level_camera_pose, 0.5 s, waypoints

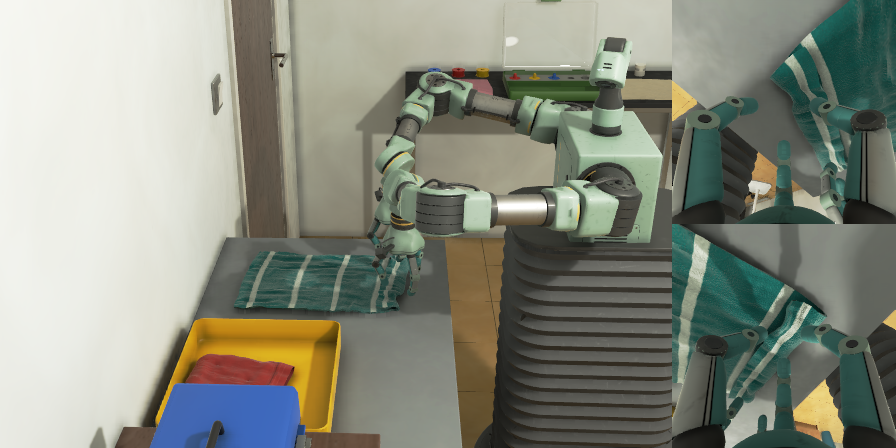R 119 1036 1913, 0 100 0, 99 0 -15, 44, tips 0 -30 147, 26 15 146, -26 15 146. L 131 1036 1762, 0 100 1, -99 0 15, 67, tips 0 41 146, 36 -21 146, -36 -21 146. Base. Camera 1891, -1 45 89, 100 2 0
R530759728500600500599500485044t500500500i500500500m500500500 L533759691500600501401500515067t500500500i500500500m500500500 B500500500

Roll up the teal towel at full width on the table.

R535754728500600500599500485044t500501500i499500500m501500500 L531754690500600500401500515067
